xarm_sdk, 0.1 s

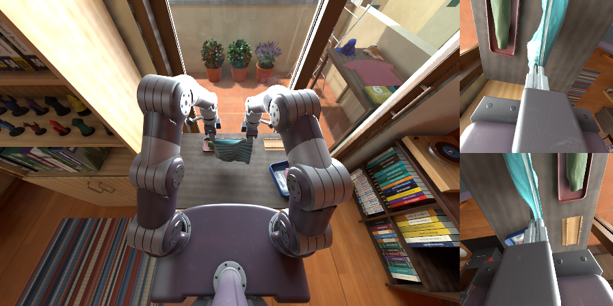R 493 -99 266, -1 0 -100, 100 0 -1, 3. L 495 87 286, 1 0 -100, -100 -3 -1, 2. Base. Head 0 57. Camera 12 0 895, 54 0 -84, 0 -100 0
right.set_servo_cartesian([492.6, -98.9, 265.6, -179.7, -0.1, 90.0])
right.set_gripper_position(24)
left.set_servo_cartesian([494.6, 86.8, 286.4, -179.6, 0.1, -88.2])
left.set_gripper_position(18)
base.move(0.0, 0.0, 0.0)
head.move(0.0, 57.4)

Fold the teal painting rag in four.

right.set_servo_cartesian([502.3, -99.7, 257.7, -179.8, -0.1, 90.0])
right.set_gripper_position(25)
left.set_servo_cartesian([504.1, 87.6, 275.4, -179.5, 0.1, -84.7])
left.set_gripper_position(28)
base.move(0.0, -0.1, 0.0)
head.move(-0.1, 57.4)
